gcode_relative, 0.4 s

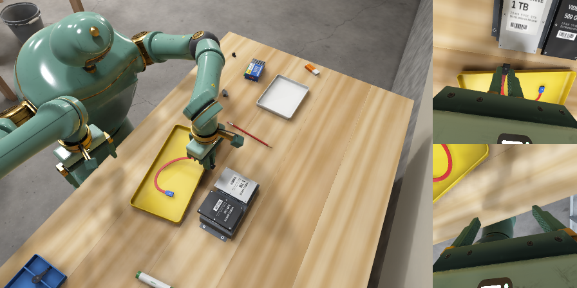R 471 -188 79, 0 0 -100, 0 -100 0, 110. L 680 36 56, 9 1 -100, 10 -100 0, 13. Camera 951 -289 754, -35 45 -82, 76 64 3

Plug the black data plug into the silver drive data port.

T2 G91 G1 X5.1 Y0.7 Z-2.7 A0.0 B-0.1 C2.7 S0.4
